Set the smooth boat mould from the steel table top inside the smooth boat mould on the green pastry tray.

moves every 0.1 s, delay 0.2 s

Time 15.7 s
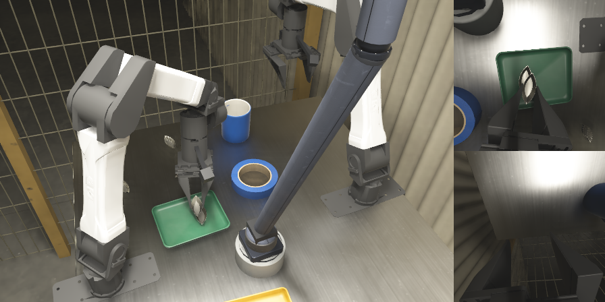C542 R543655481500600498407499463075 L483674387507595471401503486024

L505510492497498500500
hold
hold
hold
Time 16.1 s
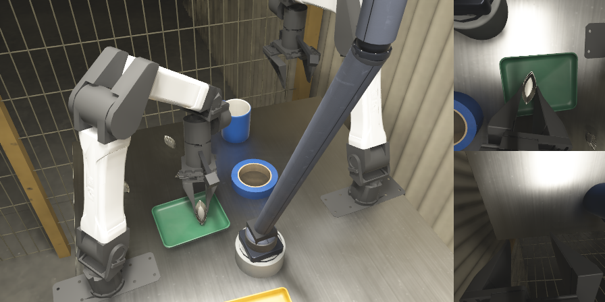C542 R543655481500600498407499463075 L485676385508595470401504485024

hold
L502505496497500500516
hold
hold
hold
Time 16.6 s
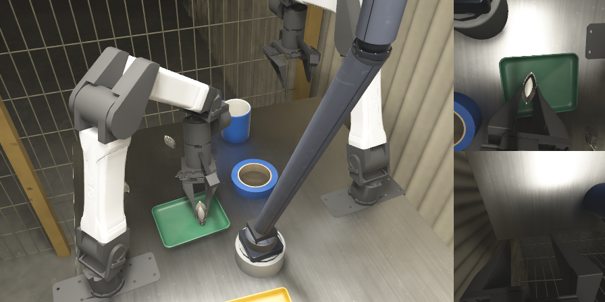C542 R543655481500600498407499463075 L485676385508595470401503484029

L502501496
L503490498500500499500
L503475499
L499453494498500500500
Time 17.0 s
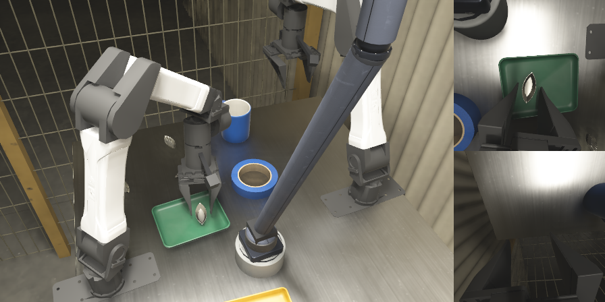C542 R543655481500600498407499463075 L485677385508595469401503484040

L497433490497500501500
L499428493499499500500
L500435495501499498500
L500455495500499499500
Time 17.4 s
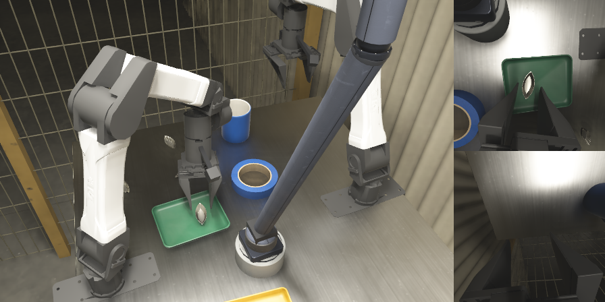C542 R543655481500600498407499463075 L485670385508595469401503485040

hold
hold
L500491495
hold
